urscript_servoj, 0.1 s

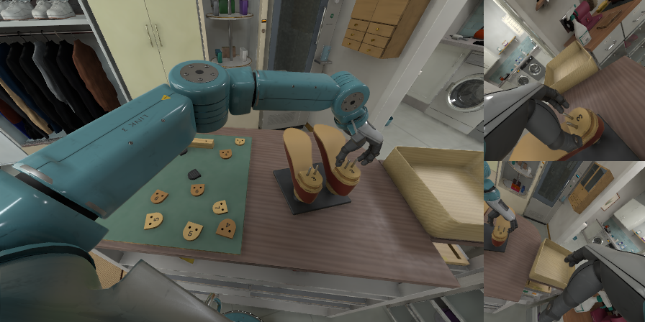R joints 144 75 -95 108 94 -94 34, 420 -379 403, 0 0 -100, 100 0 0, 96, tips 15 -12 123, 21 106 124, 4 106 125. L joints 102 3 -99 61 96 -48 6, 585 -84 167, 0 0 -100, -60 80 0, 56, tips 15 -8 124, 24 -80 126, 6 -80 125. Torso joints 334. Base. Head 27 45. Camera 132 36 513, 64 32 -70, 45 -89 0
servoj([2.5078, 1.3032, -1.6563, 1.8886, 1.6475, -1.6455, 0.5880]) # right
rq_move(0) # right
set_thumb([0.015, -0.012, 0.123]) # right
set_index([0.021, 0.106, 0.124]) # right
set_middle([0.004, 0.106, 0.125]) # right
servoj([1.7823, 0.0460, -1.7338, 1.0590, 1.6802, -0.8411, 0.0985]) # left
rq_move(105) # left
set_thumb([0.015, -0.008, 0.124]) # left
set_index([0.024, -0.080, 0.126]) # left
set_middle([0.006, -0.080, 0.125]) # left
set_torso([0.334])
set_base([0.000, 0.000, 0.0000])
set_head([0.4635, 0.7781])

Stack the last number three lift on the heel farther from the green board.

servoj([2.5078, 1.3013, -1.6564, 1.8891, 1.6474, -1.6455, 0.5899]) # right
servoj([1.8295, 0.1047, -1.6918, 1.1023, 1.7049, -0.9009, 0.0800]) # left
rq_move(95) # left
set_thumb([0.015, -0.009, 0.124]) # left
set_index([0.024, -0.084, 0.126]) # left
set_middle([0.006, -0.085, 0.125]) # left
set_base([0.000, 0.000, -0.0001])
set_head([0.4610, 0.7775])
